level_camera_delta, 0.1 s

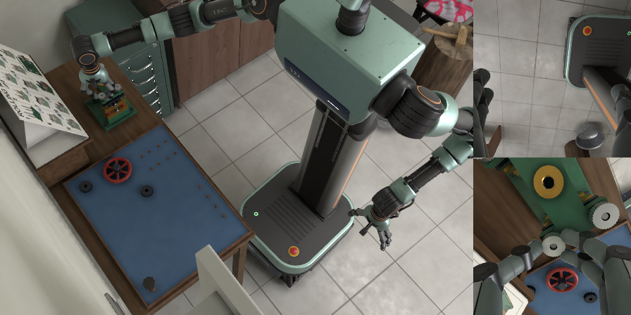R -425 1466 992, 0 100 0, 99 0 14, 17, tips 0 -18 145, 12 17 146, -12 16 145. L 466 1610 575, 0 100 0, -68 0 73, 126, tips 0 75 145, 12 -74 147, -12 -74 147. Base. Camera 2446, 2 89 46, 100 -2 0

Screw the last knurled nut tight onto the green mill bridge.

R500500500500504500485t500507497i500493498m500495499 L500500500 B500500500
